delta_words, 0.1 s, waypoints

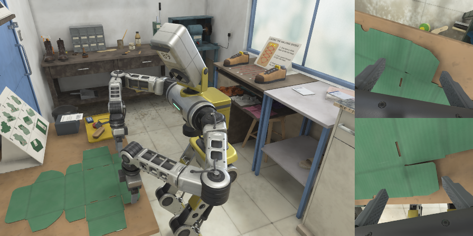R -283 687 949, 2 96 -28, -34 27 90, 95. L -189 686 705, -17 96 22, 36 26 -90, 96. Base. Camera 1563, -1 48 88, 100 1 0

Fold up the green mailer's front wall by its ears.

R right 7 down 7 away 9 tipnear 12 cw 3 tipleft 3 L right 11 down 8 near 1 tipaway 6 ccw 3 tipleft 11 B500500500
